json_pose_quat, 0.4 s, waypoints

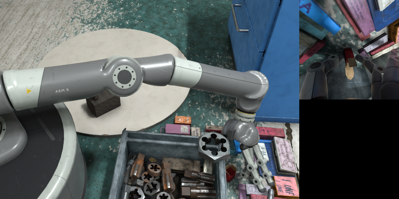R 644 -402 40, -41 -28 -87, 13 -96 25, 38, tips 0 -32 176, 30 120 161, 0 29 178, -30 120 161. Camera 102 -667 929, 43 55 -72, 78 -62 0
{"arm": {"position": [0.644, -0.402, 0.040], "rotation": [0.136, 0.966, 0.035, -0.215], "gripper": 0.038, "thumb": [0.000, -0.032, 0.176], "index": [0.030, 0.120, 0.161], "middle": [0.000, 0.029, 0.178], "ring": [-0.030, 0.120, 0.161]}}

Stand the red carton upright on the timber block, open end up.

{"arm": {"position": [0.643, -0.403, 0.040], "gripper": 0.027, "thumb": [0.000, -0.025, 0.175], "index": [0.030, 0.122, 0.159], "middle": [0.000, 0.022, 0.177], "ring": [-0.030, 0.122, 0.159]}}
